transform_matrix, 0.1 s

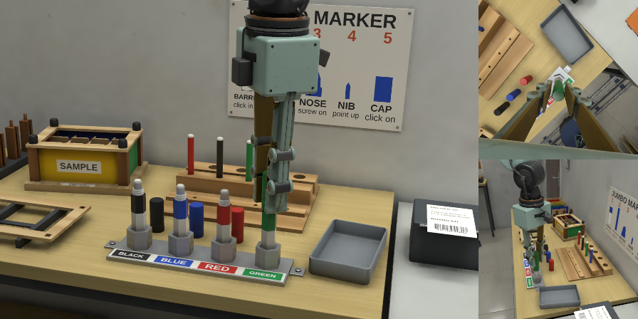R 751 -415 131, 0 0 -100, -82 -57 0, 34. Camera -163 -594 508, 92 23 -33, 25 -97 2
matrix: 0.568 -0.823 0.002 0.751 -0.823 -0.568 -0.001 -0.415 0.002 -0.001 -1.000 0.131; gripper: 0.034

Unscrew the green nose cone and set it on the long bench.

matrix: 0.252 -0.968 0.001 0.751 -0.968 -0.252 -0.002 -0.416 0.002 -0.001 -1.000 0.131
